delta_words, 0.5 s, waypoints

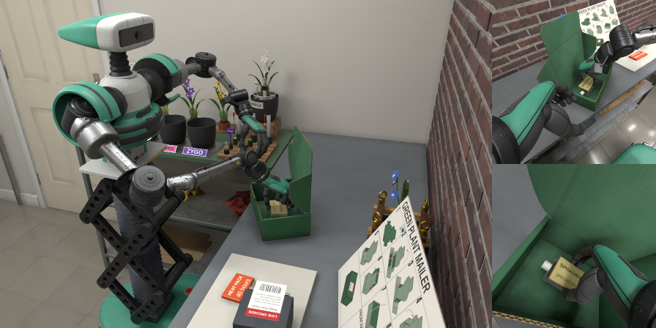R 86 759 1177, 1 100 1, 100 -1 4, 51, tips 15 12 125, 24 79 125, 6 78 125, -10 42 56, -22 42 51. L -8 635 1358, -21 90 -37, -83 3 55, 51, tips 15 -14 125, 21 -80 126, 4 -80 125, -12 -81 121, -28 -83 110. Base. Camera 1650, -2 45 89, 100 4 0

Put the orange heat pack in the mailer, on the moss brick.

R right 0 open 11t500495500i500507500m500507500r500499503l501498503 L right 0 open 1i500500500m500500500r500500500l500499500 B500500500
